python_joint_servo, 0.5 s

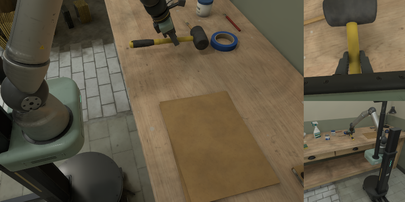R joints -21 27 12 108 -46 31 75, 561 235 933, 45 -6 -89, -13 -99 0, 23. Torso joints 485. Base. Camera 286 -481 1494, 14 60 -78, 97 -25 -2
arm.servo_j([-0.358, 0.476, 0.218, 1.880, -0.801, 0.549, 1.306])
arm.gripper.move(0.023)
torso.move(0.485)
base.move(0.000, 0.000, 0.000)

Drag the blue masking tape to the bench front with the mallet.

arm.servo_j([-0.137, 0.718, 0.464, 1.401, -0.626, 0.785, 0.725])
arm.gripper.move(0.012)
